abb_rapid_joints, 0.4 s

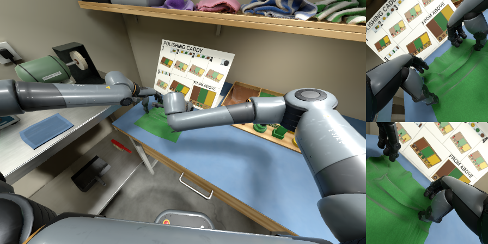R joints 83 33 -89 106 45 -89 115, 565 44 839, 7 -1 -100, 95 -31 7, 45, tips 17 13 123, 26 74 124, 6 77 124, -15 75 121. L joints 85 82 -98 114 78 -26 25, 612 204 863, 6 -6 -100, -82 56 -9, 78, tips 17 0 123, 28 -94 125, 6 -94 125, -17 -94 121. Torso joints 545. Base. Head 5 49. Camera 127 7 1297, 66 5 -75, 8 -100 0
T_ROB_R: MoveAbsJ [83.1,32.9,-89.2,106.4,44.8,-89.0,115.2], vmax, fine, tool0;
T_ROB_R: g_MoveTo 45.4;
T_ROB_R: Set_thumb [17.0,13.5,123.5];
T_ROB_R: Set_index [26.0,74.1,124.4];
T_ROB_R: Set_middle [5.6,76.6,124.3];
T_ROB_R: Set_ring [-15.1,74.7,120.9];
T_ROB_L: MoveAbsJ [84.7,82.1,-97.8,114.1,77.9,-26.0,24.7], vmax, fine, tool0;
T_ROB_L: g_MoveTo 77.9;
T_ROB_L: Set_thumb [16.7,0.5,123.4];
T_ROB_L: Set_index [27.9,-93.9,124.5];
T_ROB_L: Set_middle [5.6,-93.9,124.6];
T_ROB_L: Set_ring [-16.8,-94.2,121.3];
Set_torso [545.1];
Set_base [0.0,0.0,0.0];
Set_head [4.7,48.6];

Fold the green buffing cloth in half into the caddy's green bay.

T_ROB_R: MoveAbsJ [82.9,33.1,-89.5,105.9,44.3,-88.5,114.9], vmax, fine, tool0;
T_ROB_R: g_MoveTo 19.7;
T_ROB_R: Set_thumb [18.6,36.8,119.3];
T_ROB_R: Set_index [25.0,61.9,122.3];
T_ROB_R: Set_middle [5.6,70.2,123.1];
T_ROB_R: Set_ring [-14.9,69.8,120.9];
T_ROB_L: MoveAbsJ [84.7,81.9,-97.8,113.9,78.0,-26.0,24.6], vmax, fine, tool0;
T_ROB_L: g_MoveTo 77.8;
T_ROB_L: Set_thumb [16.8,0.6,123.4];
T_ROB_L: Set_index [27.8,-93.7,124.4];
T_ROB_L: Set_middle [5.6,-94.1,124.6];
T_ROB_L: Set_ring [-16.8,-94.1,121.4];
